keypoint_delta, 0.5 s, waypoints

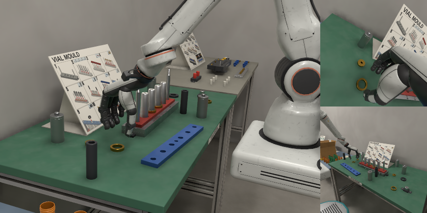R -113 404 1055, 0 100 1, -77 -1 64, 65, tips 21 23 177, 30 110 178, 6 110 178, -17 111 173, -39 114 155. Base. Camera 480, 2 30 95, 100 -5 0

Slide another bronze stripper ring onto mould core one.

R501525487495501500503501496t500500500i501500500r500500500l500500500
